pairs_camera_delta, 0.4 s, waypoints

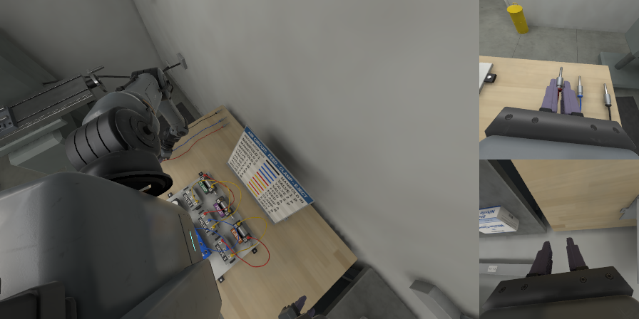R 233 513 605, 63 2 78, -53 -72 45, 31. L -463 17 958, -59 68 43, -55 -73 40, 12. Base. Head 68 69. Camera 965, 0 -36 -93

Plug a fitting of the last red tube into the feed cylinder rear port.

R: position x=+0 y=+0 z=+0 | L: position x=+83 y=-3 z=-70 rotation rx=-4.8 ry=+28.5 rz=-5.7 grip=-12 | base forward=+0 left=+0 turn_left=+0.0 | head pan=-0.1 tilt=+0.0
